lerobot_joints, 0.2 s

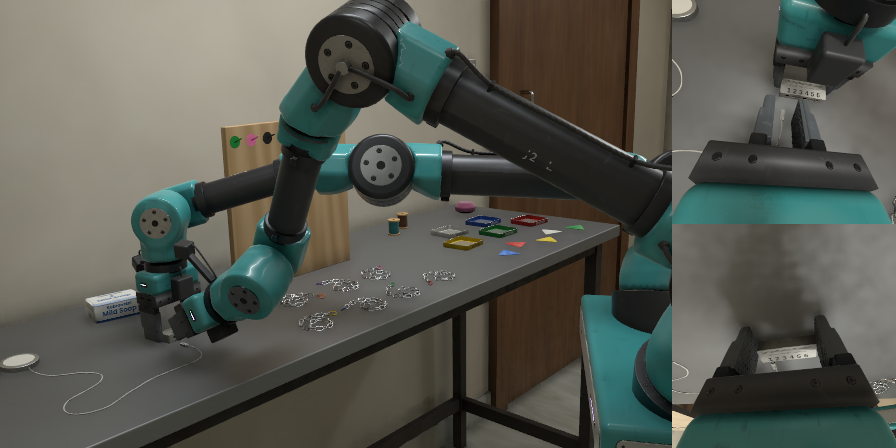R joints -9 82 26 160 -76 38, 822 4 13, -1 0 -100, -38 -92 0, 69. L joints -12 56 101 4 -31 155, 763 61 42, 80 -33 -50, -38 -93 -1, 24. Camera 225 1024 435, 28 -94 -22, -96 -27 -4
{"right_j1.pos": -9.3, "right_j2.pos": 82.2, "right_j3.pos": 26.4, "right_j4.pos": 159.5, "right_j5.pos": -76.0, "right_j6.pos": 37.7, "right_grip.pos": 73, "left_j1.pos": -12.3, "left_j2.pos": 56.1, "left_j3.pos": 100.5, "left_j4.pos": 4.2, "left_j5.pos": -31.2, "left_j6.pos": 154.7, "left_grip.pos": 25}

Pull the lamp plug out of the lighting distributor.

{"right_j1.pos": -9.3, "right_j2.pos": 82.2, "right_j3.pos": 26.4, "right_j4.pos": 159.5, "right_j5.pos": -76.0, "right_j6.pos": 37.7, "right_grip.pos": 59, "left_j1.pos": -12.4, "left_j2.pos": 55.6, "left_j3.pos": 100.8, "left_j4.pos": 4.3, "left_j5.pos": -31.0, "left_j6.pos": 154.6, "left_grip.pos": 25}
